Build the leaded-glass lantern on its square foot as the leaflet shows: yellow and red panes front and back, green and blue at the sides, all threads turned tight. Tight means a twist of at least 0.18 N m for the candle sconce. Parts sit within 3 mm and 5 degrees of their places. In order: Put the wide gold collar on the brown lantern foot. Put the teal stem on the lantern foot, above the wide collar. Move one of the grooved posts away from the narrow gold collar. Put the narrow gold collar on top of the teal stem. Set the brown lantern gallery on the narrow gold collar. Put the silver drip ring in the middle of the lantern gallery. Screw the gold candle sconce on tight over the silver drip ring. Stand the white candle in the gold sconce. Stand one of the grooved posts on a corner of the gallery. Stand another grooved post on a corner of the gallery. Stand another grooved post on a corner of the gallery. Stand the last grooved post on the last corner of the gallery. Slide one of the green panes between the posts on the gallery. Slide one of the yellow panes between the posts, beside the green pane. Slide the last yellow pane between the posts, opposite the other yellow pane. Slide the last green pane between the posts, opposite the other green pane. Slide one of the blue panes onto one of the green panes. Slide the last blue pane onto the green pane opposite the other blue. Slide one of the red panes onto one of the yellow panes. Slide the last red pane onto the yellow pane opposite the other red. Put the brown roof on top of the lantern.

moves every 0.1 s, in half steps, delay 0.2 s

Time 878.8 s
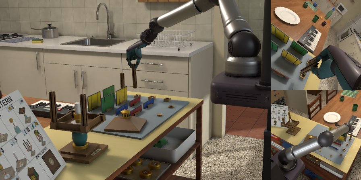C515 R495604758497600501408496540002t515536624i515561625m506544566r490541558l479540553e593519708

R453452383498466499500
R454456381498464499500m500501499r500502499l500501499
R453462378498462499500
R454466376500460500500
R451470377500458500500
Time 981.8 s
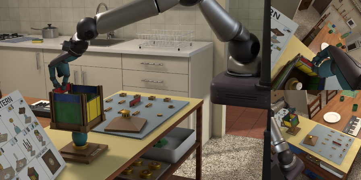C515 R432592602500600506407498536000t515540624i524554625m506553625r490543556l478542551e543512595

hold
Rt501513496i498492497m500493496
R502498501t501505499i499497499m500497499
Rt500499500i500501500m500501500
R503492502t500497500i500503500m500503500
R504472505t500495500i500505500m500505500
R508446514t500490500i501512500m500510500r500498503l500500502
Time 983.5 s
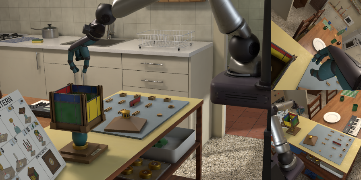C515 R447582633500600505408498538020t515529624i524565626m506564625r490540564l479539559e554495611

R557536616499504502500
R558540614
R556542613497504501500
R556544613
R556546613498504499500
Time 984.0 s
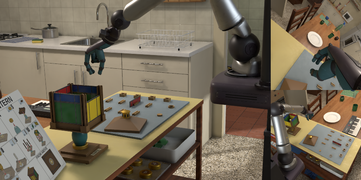C515 R459590659500600504409498540020t515529624i524565626m506564625r490540566l479539559e556491625

R557548612
R556552609497504501500
R555552608
R554556610
R554556610498502499500
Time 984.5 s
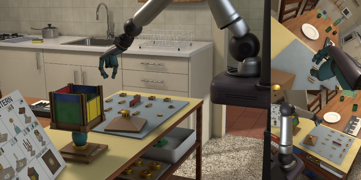C515 R471601684500600503410499543020t515529624i524565626m506564625r490540566l479539559e556491645

R555558608497504501500
R554560605
R552564604
R550566603500502500500
R549570601500502500500
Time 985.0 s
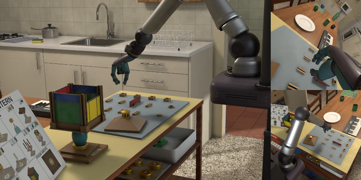C515 R482614708500600501410500545020t515529624i524565626m506564625r490540566l479539559e560497670

R550576596
R546582587499502502500
R540586577499502502500
R526580551
R515568527
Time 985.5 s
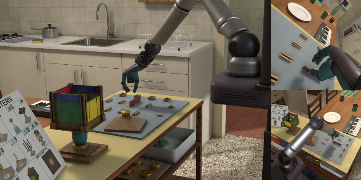C515 R492631730501600500411501546020t515529624i524565626m506564625r490540566l479539559e567511694

R507542508
hold
hold
hold
hold
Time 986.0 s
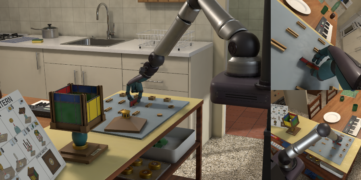C515 R496644738500600500411500546020t515529624i524565626m506564625r490540566l479539559e570522704

hold
R499498497
R498500495
hold
hold
R501498498
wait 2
Rt500505500i500494500m500496500
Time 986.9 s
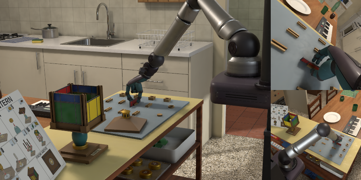C515 R495644737500600500411500546020t515529624i524565626m506564625r490540566l479539559e569522703

hold
Rt500505500i500494500m500495500
Rt500505500i500494500m500495500
Rt500505500i500494500m500495500
Rt500505500i500494500m500495500
Rt500505500i500495499m500495500
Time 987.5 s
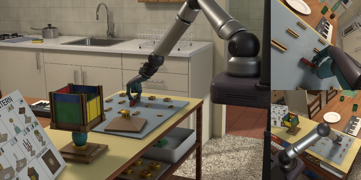C515 R495644737500600500411500546007t515536625i524557626m506558625r490540566l479539559e569522703

Rt500500499i500498499m500495500
Rt500505498i499496498m500499499
Rt501512496i498493498m500497498r500500498l500500498
Rt502518494i497490497m499495496r500500497
Rt502518493i497489496m499493496l501500497
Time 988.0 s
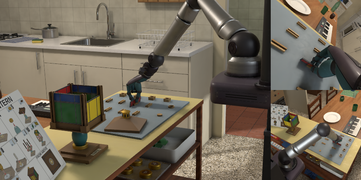C515 R495644737500600500411500546001t515537624i524553626m506554625r490540566l479539559e569522703

Rm499492496r500500497
Rr500500497l501501498
R502486497l500500498
R502464497r500500497l500500498
R498432487
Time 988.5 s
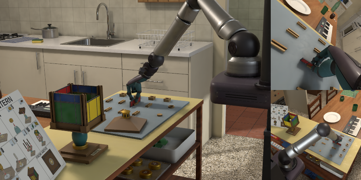C515 R495644737500600500411500546000t515540624i524553626m506554625r490540561l479540556e569522703

R492404473r500501497l500501498
R487390454
R480388437
R476394423500498500500t502517494r500501498l500501498
R472402411
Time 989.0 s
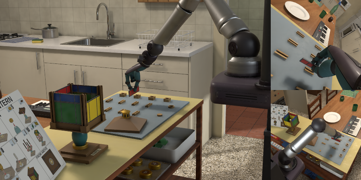C515 R494627732500600500411500546000t515540624i524553626m506554625r490541558l479541553e570511695

R471414404500498500500
R469422396r499502499
R469430391500498500500
R469434387
R468440384502496501500
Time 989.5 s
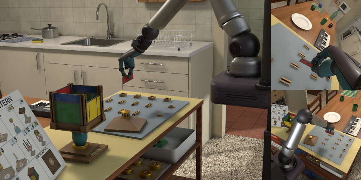C515 R487607711500600500411500545000t515540624i524553626m506554625r490543556l478542551e568494673

R467444381
R468450380502496501500
R468452380
R469458378
R470460376502496501500
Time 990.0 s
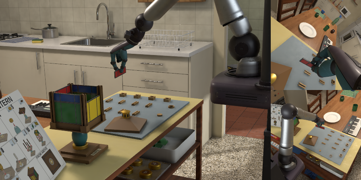C515 R479595685499600501410498543000t515540624i524553626m506554625r490543556l478542551e567486649

R470464373
R470466373501496503500
R472468373
R474472374500496500500
R475474372502496501500
